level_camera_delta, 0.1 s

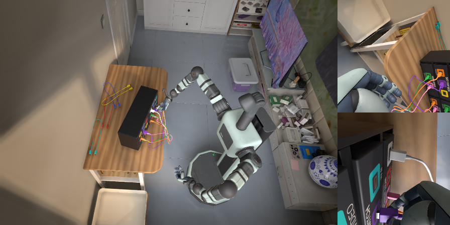R -21 1546 1045, -86 9 -50, 15 99 -8, 0, tips 4 36 101, 13 52 106, 6 38 52, -9 36 47. L 143 1471 522, -33 -8 94, 49 -87 10, 24, tips 12 -21 104, 18 -58 106, 3 -57 105, -10 -58 102. Base. Camera 1658, 5 83 55, 100 -5 0

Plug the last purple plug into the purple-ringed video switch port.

R494496502501501502501t513527483i508461476m500500500r500500500 L500500501500500500499t500500500i500500500m500500500r500500500 B500500500
